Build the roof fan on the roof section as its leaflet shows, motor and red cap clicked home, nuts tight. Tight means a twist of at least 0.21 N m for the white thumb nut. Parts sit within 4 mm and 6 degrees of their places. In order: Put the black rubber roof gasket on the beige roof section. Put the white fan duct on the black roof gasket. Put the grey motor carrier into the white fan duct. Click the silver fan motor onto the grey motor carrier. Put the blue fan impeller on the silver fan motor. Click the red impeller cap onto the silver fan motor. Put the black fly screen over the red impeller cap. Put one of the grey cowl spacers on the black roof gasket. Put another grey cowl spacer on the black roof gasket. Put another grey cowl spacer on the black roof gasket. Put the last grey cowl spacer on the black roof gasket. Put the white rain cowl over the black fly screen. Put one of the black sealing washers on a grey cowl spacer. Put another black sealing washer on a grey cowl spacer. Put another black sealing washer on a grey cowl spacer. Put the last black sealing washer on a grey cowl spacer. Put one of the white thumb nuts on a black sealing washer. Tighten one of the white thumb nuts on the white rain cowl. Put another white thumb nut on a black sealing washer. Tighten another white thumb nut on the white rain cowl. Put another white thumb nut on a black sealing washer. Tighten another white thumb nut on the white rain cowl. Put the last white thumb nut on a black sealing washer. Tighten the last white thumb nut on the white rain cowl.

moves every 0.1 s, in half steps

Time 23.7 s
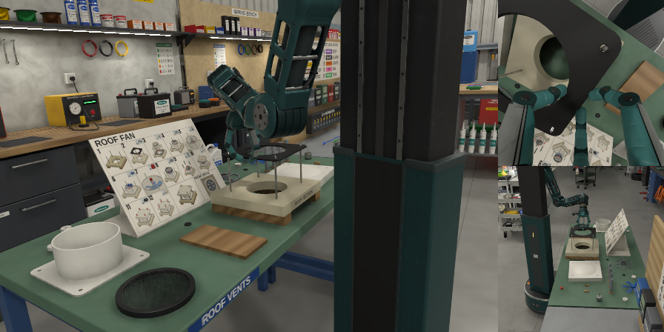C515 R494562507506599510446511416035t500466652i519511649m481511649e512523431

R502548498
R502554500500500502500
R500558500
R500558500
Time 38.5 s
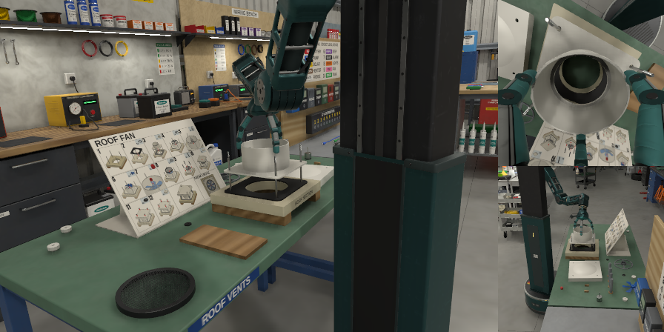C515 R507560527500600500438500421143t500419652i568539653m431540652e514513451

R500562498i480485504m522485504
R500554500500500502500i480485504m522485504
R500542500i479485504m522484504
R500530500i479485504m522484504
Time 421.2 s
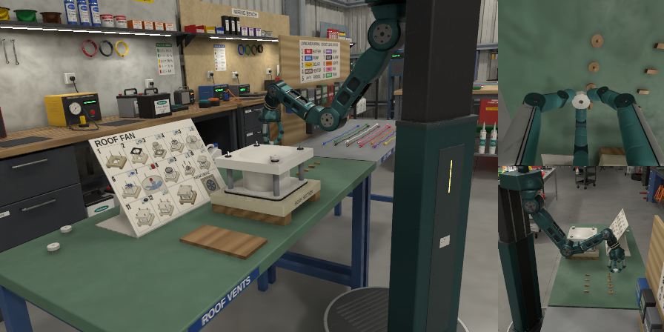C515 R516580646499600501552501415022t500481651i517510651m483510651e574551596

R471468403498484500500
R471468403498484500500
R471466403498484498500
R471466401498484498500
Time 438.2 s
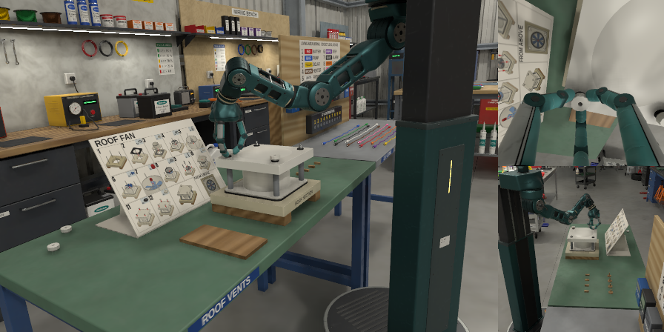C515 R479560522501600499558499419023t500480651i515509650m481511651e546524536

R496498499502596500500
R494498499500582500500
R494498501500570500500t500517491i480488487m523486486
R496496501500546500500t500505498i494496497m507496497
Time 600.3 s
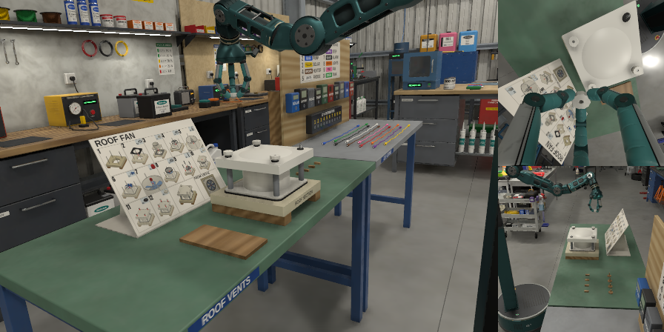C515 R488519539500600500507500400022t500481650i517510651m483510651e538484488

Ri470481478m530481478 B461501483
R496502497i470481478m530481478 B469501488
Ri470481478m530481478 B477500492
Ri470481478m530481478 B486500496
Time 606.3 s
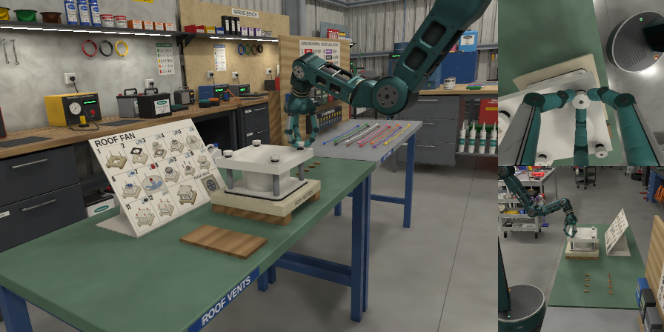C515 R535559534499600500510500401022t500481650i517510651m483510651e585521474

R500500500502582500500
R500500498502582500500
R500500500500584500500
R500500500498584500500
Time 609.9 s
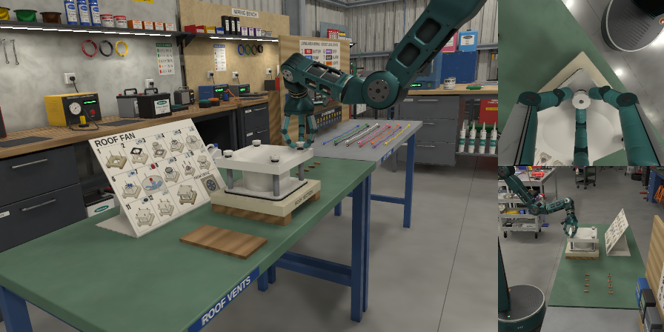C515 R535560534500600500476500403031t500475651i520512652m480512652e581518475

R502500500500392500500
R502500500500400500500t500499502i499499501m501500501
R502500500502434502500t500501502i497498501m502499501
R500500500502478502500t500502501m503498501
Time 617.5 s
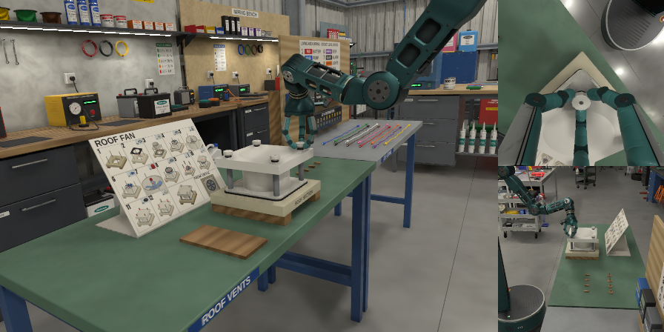C515 R535560534500600500474500403023t500481652i517510651m483510652e580518476

R500498500500608500500t500526485i468482477m531482477
R498498500500608500500m532482477
R500496500500586498500t500514493i482490490m517490490
R500496500500546498500t500500499i500500501m500500501
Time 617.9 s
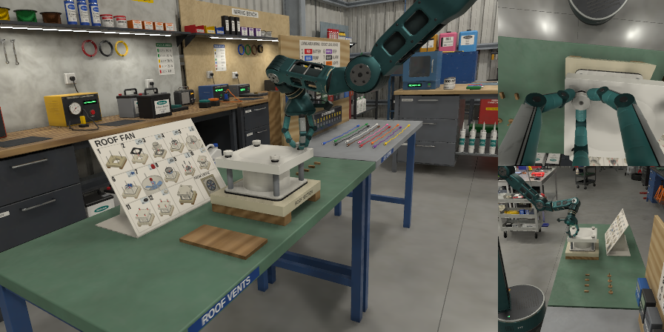C515 R535560534500600501415500448023t500481652i517510651m483510652e571508483

R500498500500492500500t500499500i501500500m499500500
R500498500498436500500t500499500i501501500m499501500
R500498500498402500500t500499500i501501499m499501499
R500500500500392500500t500498499i501501499m498501499
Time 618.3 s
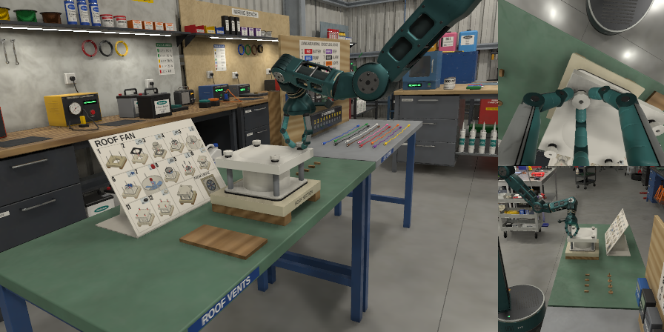C515 R535560534500600499448500415029t500477652i520511652m481511652e575513479

R500500500502392500500t500497499i503502499m497502499
R500500500500392500500i502501500
R502502500500392502500t500498500m498501500
R504502501500392502500t500498501i501501501m498501501
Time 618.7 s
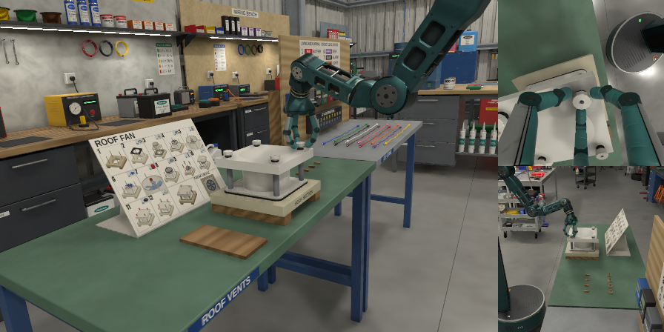C515 R535560534500600500527500404034t500475651i522513652m478513651e585521474

R502500500502416502500t500503501i497498501m503498501
R500500500502456502500t500508501i493496501m507496501
R500500498500508500500t500506498i492495497m508495497
R500500498498564500500t500501500i499499500m501499500
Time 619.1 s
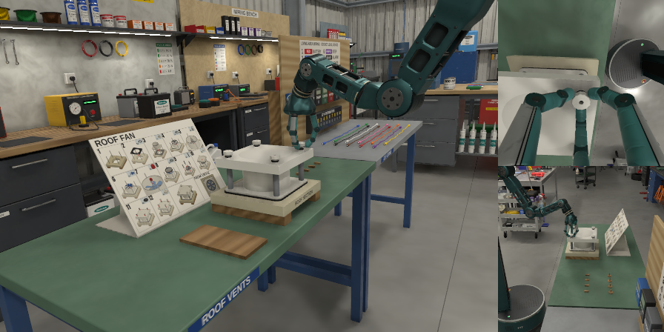C515 R535560534500600500543500410026t500479652i518510652m481511652e589523474

R500502500498598500500t500507497i490494495m510494495
R500500500500608500500t500519492i478487488m522487488
R500498500500610498500t500527485i467481476m533481476
R498498500500610498500t500527484i467481475m533481475
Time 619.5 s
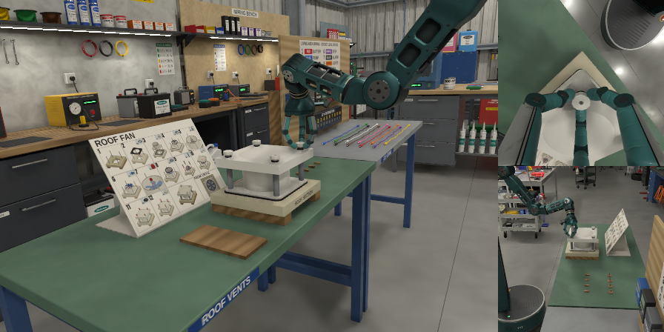C515 R535560534499600500464499407023t500481651i517510652m483510652e580518476

R498498500500608498500
R498498500500608498500t500526485m532481476
R500498500500586498500t500514493i482490490m518490490
R500498500500546498500t500500501i499500500m500500501
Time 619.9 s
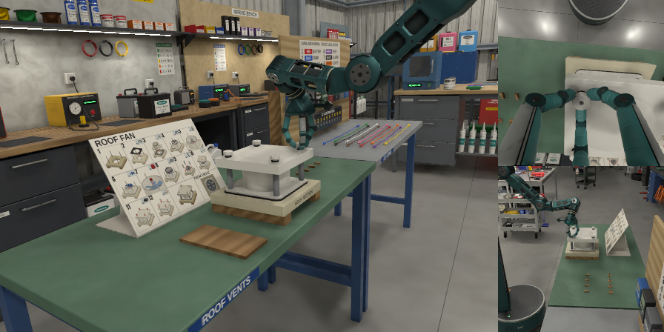C515 R535560534500600501413501451023t500481651i517510652m482510652e571508483

R500498500498492500500t500499500i501500500m499500500
R500498500498436500500t500499500i501501500m499501500
R500500500500402500500t500499499i501501499m499501499
R500500500500392500500t500498499i501501499m498501499
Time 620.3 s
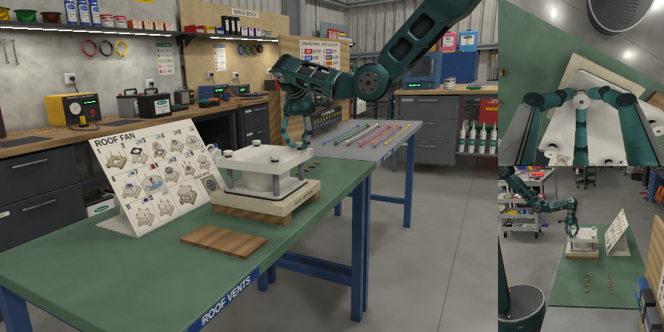C515 R535560534500600500448500415029t500478652i520512652m480511652e575513479

R500500500500392500500t500497499i502501499m497502499
R500500500500394500500t500497500i502501500m497501500
R502502500500392502500t500498500i502501500
R502502500500392502500t500499501i502501501m499501501
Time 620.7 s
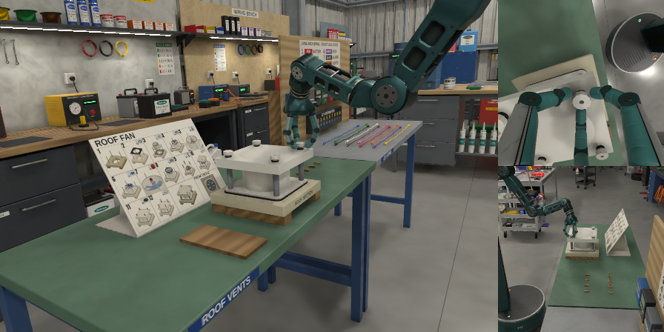C515 R535560534500600500517499401034t500475651i522512652m478513651e585521474

R502500500502416502500t500503501i497498501m503498501
R502498500502456502500t500508501i497498501m507496501
R502500498500508500500t500504500i496498500m503498500
R500502498498564500500t500505500i495497500m499500500
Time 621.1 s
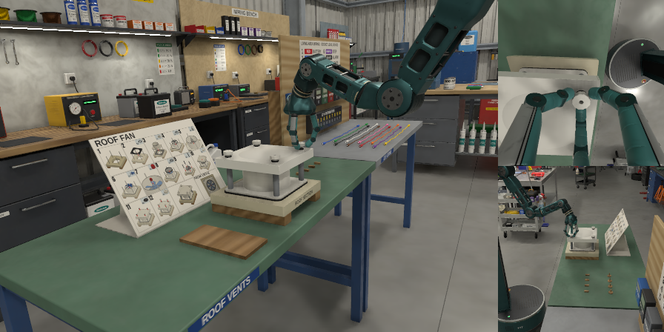C515 R535560534500600500542500409028t500478653i519511653m480511653e589523474

R500502500498598500500t500506497i494496497m507496496
R500502500500606500500t500517492i481489489m521488489
R498500498500608498500t500525486i471483479m532482479
R498498498500610498500t500527485i468482477m533481477
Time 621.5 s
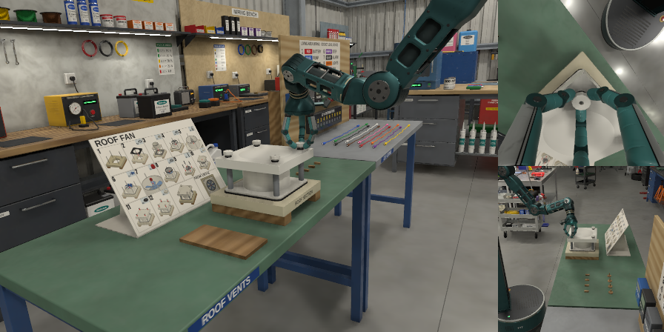C515 R535560534499600500464500407023t500481652i517510652m483510651e580518476

R498498500500608498500t500527485i469482477
R498498500500608498500
R498498500500586498500t500514494i483490491m517490491
R498498500498546500500t500499500i499500500m500500501
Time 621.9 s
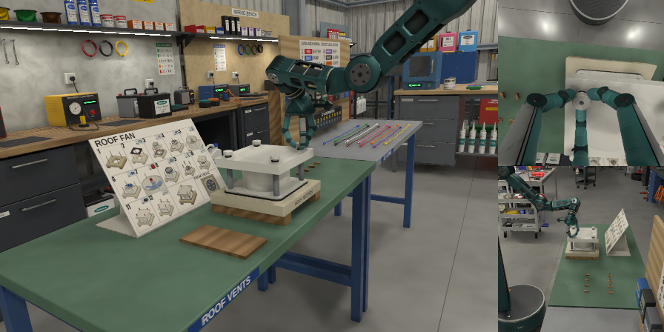C515 R535560534500600501413501451023t500481652i518510652m483510652e571508483

R498498500498492500500i501500500m499500500
R498498500498436500500t500499500i501501500m499501500
R500500500500404500500t500499499i501501499m499501499
R500500500500394500500t500498499i501501499m498501499
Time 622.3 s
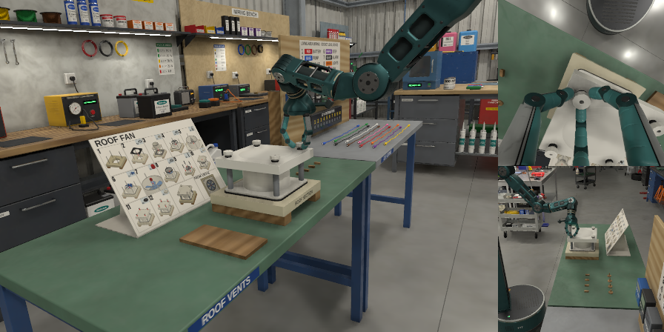C515 R535560534500600500447500415029t500478652i520512652m480511652e575513479

R500500498500392500500t500495500i504502500m495503500
R502500500500392502500t500495500m496502500
R502500500500392502500m497502501
R502500500500392500500
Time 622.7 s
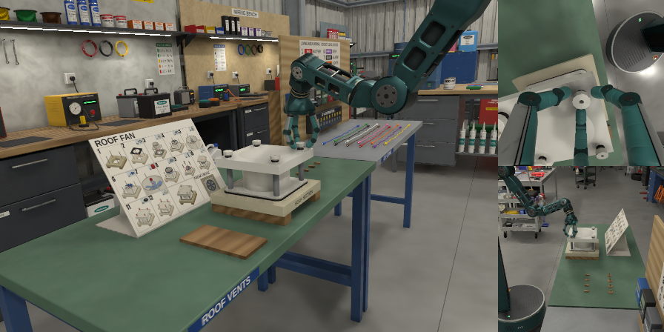C515 R535560534500600500527499404038t500473652i523514652m477514652e585521474

R502500500502416500500
R500500500502460502500
R500502500
hold
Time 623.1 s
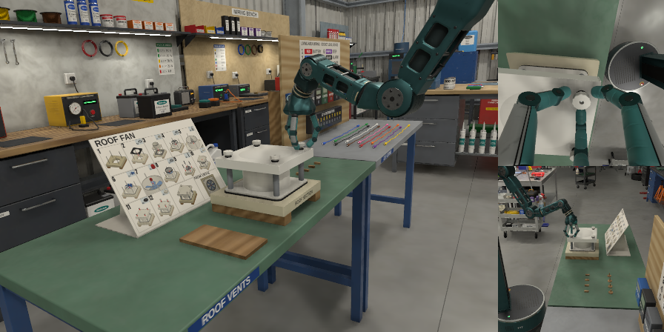C515 R535560534500600501552501415038t500473652i524514652m476514652e589523474

hold
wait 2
R502500498
hold
hold
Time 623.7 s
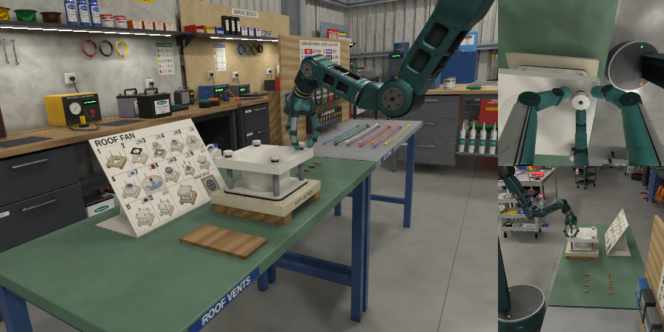C515 R535560534500600500552501415038t500473652i524514652m476514652e589523474

hold
R500500500500496500500t500505500i495497500m505497500
R500498500500500500500t500510500i491495500m509495500
R500498500500540500500t500506498i492495497m508495497
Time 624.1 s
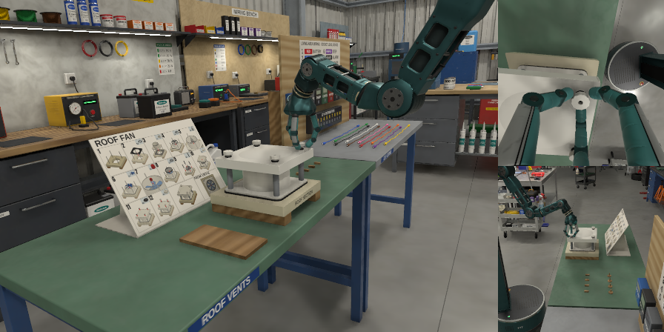C515 R535560534499600500549500413027t500478652i519511653m481511653e589523474

R500500500500584500500t500500501i499499500m501499500
R500500500500604500500t500506498i493496497m508495497
R498498500500608498500t500517493i481489490m521488489
R498500500500608498500t500527486i470482479m532481478
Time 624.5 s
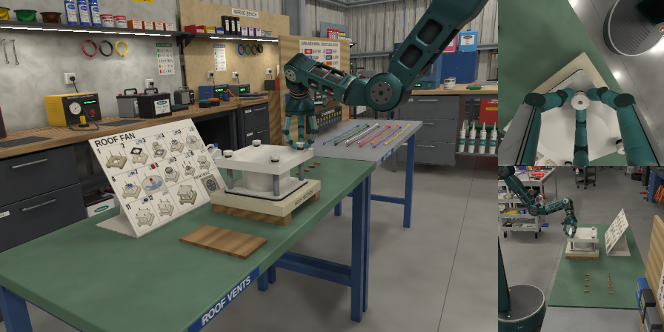C515 R535560533500600500484500401025t500479652i517510652m482511652e582519475

R500500502500608500500t500529483i468481476m534480474
R500498502500608500500
R500498502500602498500t500521489i475486484m526485483
R500498502500568498500t500507497i491495496m510494496
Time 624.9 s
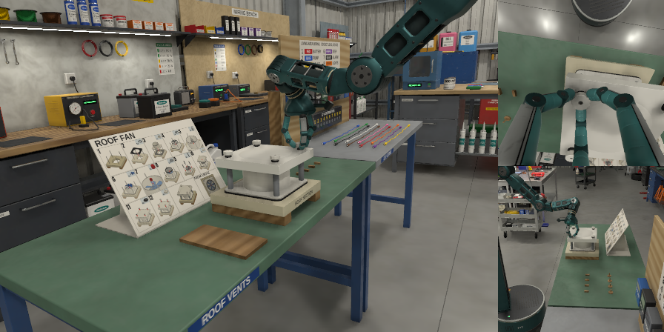C515 R535560533500600501418501443023t500480652i516509651m482510652e572509482

R500498502500522500500t500499500i501500500m499500500
R500498502498462502500t500498500
R502500500498414502500t500498500i501501500m498501500
R502500500500394500500t500498500m498501500
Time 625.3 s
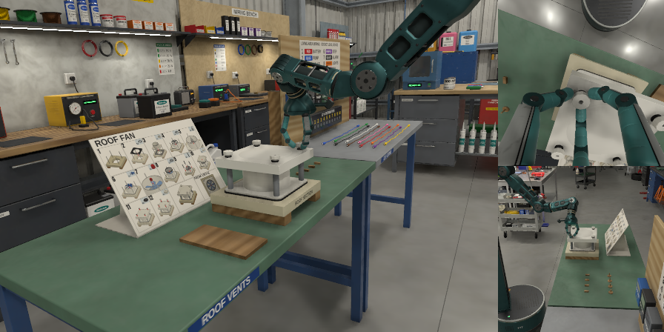C515 R535560534500600500431500427028t500478652i519511652m481511652e574512480

R500500498500392500500t500496500i503502499m496503500
R500500500500392500500t500496500i504503500m496502500
R502502500500392502500
R502502500500392502500
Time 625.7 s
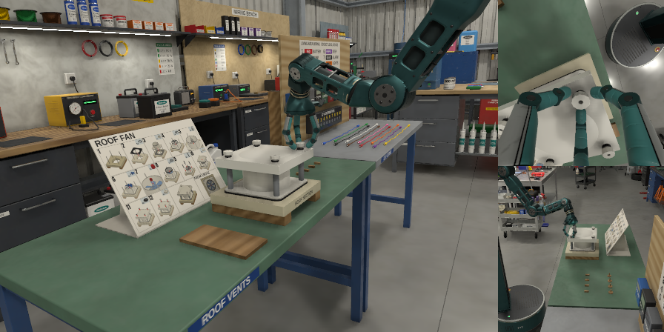C515 R535560534500600499517499401037t500473652i523513652m476514653e584520475

R502500500502400502500t500502500i498499500m503498500
R500498500502434502500t500508500i494497500m505497500
R500500500500478500500t500509500i496498500
R500502500500538500500t500504500i496498500m505497500
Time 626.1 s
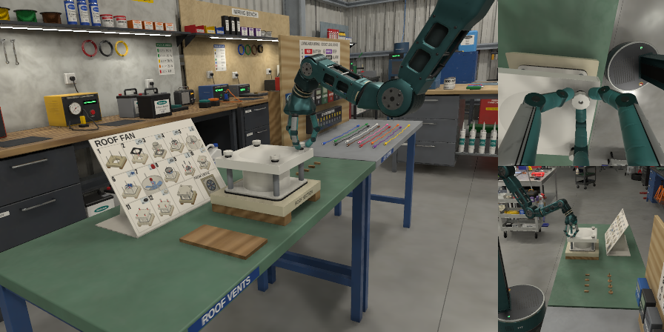C515 R535560534500600500553500415028t500478653i519511652m480512653e589523474

R500502498500586500500t500499500i496498500m501500500
R500502498500604500500i499499500
R500502500500608500500t500512495i488493494m514492493
R498500500500608500500t500524489i477486485m526485484
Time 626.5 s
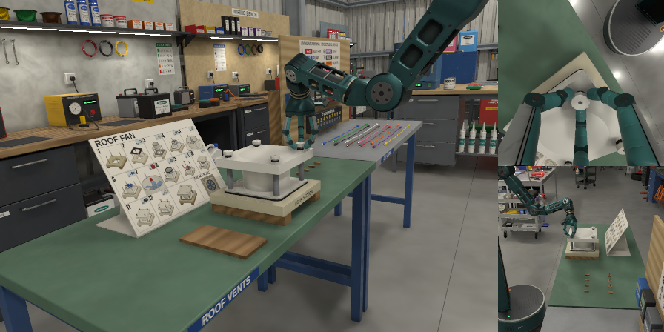C515 R535560533499600500474500403024t500479652i517510652m482511652e582519475

R498498502500608498500t500530483i468481475m535480474
R500498502500608498500
R500496500500602500500t500521489i475486484m526485483
R500496500500568500500t500507497i491495496m509495496
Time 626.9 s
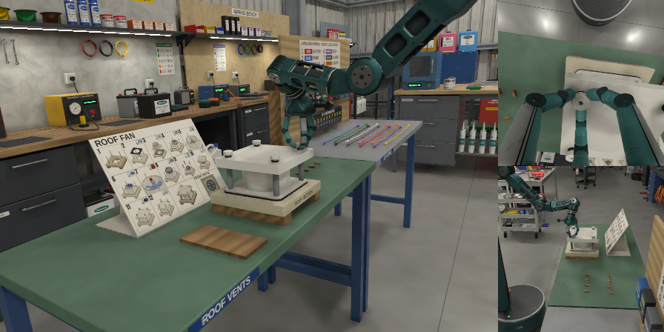C515 R535560533500600501414500448023t500480652i516509651m482510652e572509482

R500496502498520500500t500499500i501500500m499500500
R500496502498462500500t500498500i501501500m499501500
R500498500500416500500t500498500i501501500m498501500
R502500498500396500500t500498500i501500500m498501500
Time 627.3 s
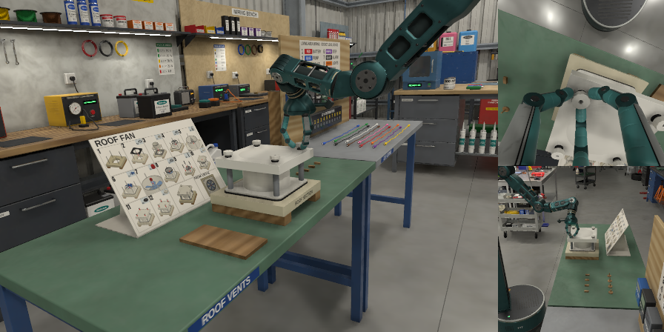C515 R535560534500600500439500421029t500477652i519511652m480511652e574512480

R502500500500392500500t500496500i503502500m496502500
R502500500502392500500t500496500i504502500
R500502500500392500500
R500502500500392500500
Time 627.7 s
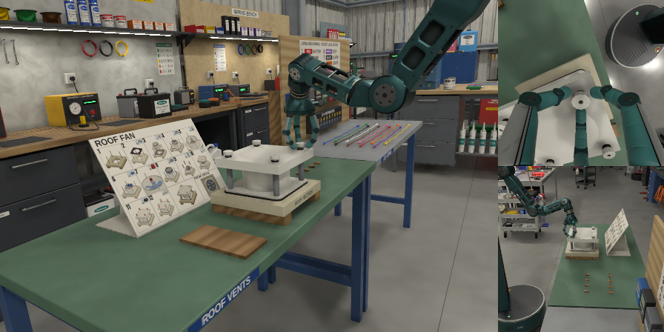C515 R535560534501600500506500400036t500473652i522513652m477513652e584520474

R502500500500398502500t500503500i498499500m502499500
R502500500500434502500t500505500i496498500m504498500
R502500500500480502500t500505500
R500500498500538500500t500505500i496498500m504498500
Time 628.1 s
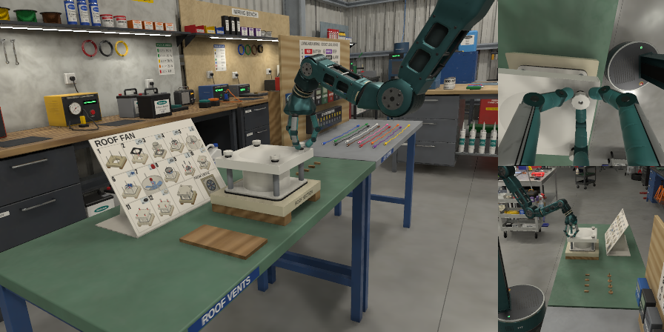C515 R535560534500600500553500415030t500477652i520511652m480512653e589523474

R500502498500584500500t500505500i496498500m504497500
R498502500500604500500t500501500i496498500m500500499
R500500500500608500500t500506497i494496497m508496496
R500500500500608498500t500516492i481489489m520488489
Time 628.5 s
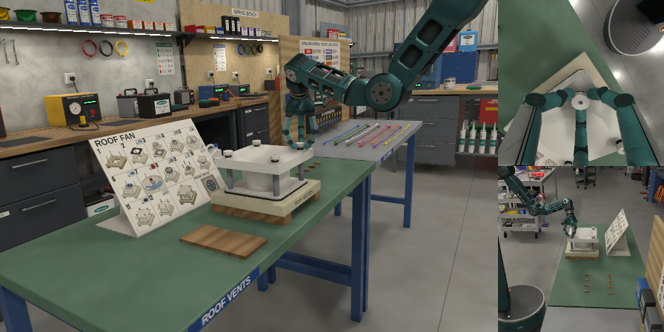C515 R535560534499600500474500403025t500479652i517510652m481511652e582519475

R498500500500608498500t500525486i472484480m530483480
R498498500500608500500t500527485i469482477m533481477
R500498500500602500500t500521489i475486484m526485484
R500496500500566498500t500507497i491495496m509495496
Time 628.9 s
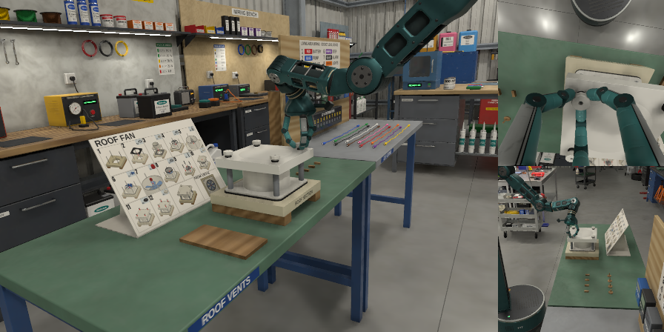C515 R535560534500600500414500448023t500481652i517510651m482510652e572509482

R500496502500522498500t500499500i501500500m499500500
R500498502500462500500t500498500i501501500m499501500
R500498500500414502500t500498500i501501500m498501500
R500500498500396502500t500498500i501501500m498501500
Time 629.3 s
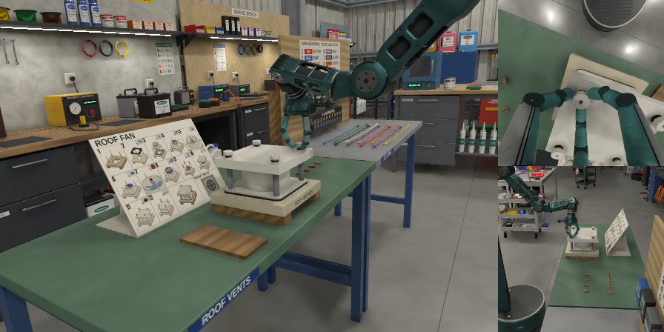C515 R535560534500600500431500427028t500478652i519511652m481511652e574512480

R502500500500392500500t500496500i504502500m496502500
R502500500500392500500t500495500
R500502500500392500500t500497500
R502502500502392500500i502501500
